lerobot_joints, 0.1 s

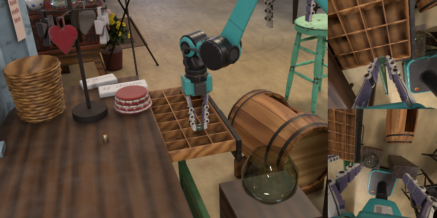R joints -28 41 109 0 90 28, 601 121 883, 0 0 -100, 0 -100 0, 116. L joints 29 55 151 0 90 -29, 513 448 639, 0 0 -100, 0 -100 0, 20. Torso joints 36. Camera -592 728 1285, 88 -14 -46, -20 -98 -9
{"right_j1.pos": -27.6, "right_j2.pos": 41.1, "right_j3.pos": 109.3, "right_j4.pos": -0.1, "right_j5.pos": 89.9, "right_j6.pos": 27.7, "right_grip.pos": 100, "left_j1.pos": 29.3, "left_j2.pos": 55.4, "left_j3.pos": 150.9, "left_j4.pos": 0.1, "left_j5.pos": 89.8, "left_j6.pos": -29.3, "left_grip.pos": 18, "t1.pos": 35.7}

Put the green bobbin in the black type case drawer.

{"right_j1.pos": -27.6, "right_j2.pos": 41.0, "right_j3.pos": 109.3, "right_j4.pos": 0.0, "right_j5.pos": 89.9, "right_j6.pos": 27.6, "right_grip.pos": 100, "left_j1.pos": 29.3, "left_j2.pos": 56.3, "left_j3.pos": 151.6, "left_j4.pos": 0.2, "left_j5.pos": 89.9, "left_j6.pos": -29.3, "left_grip.pos": 0, "t1.pos": 35.8}
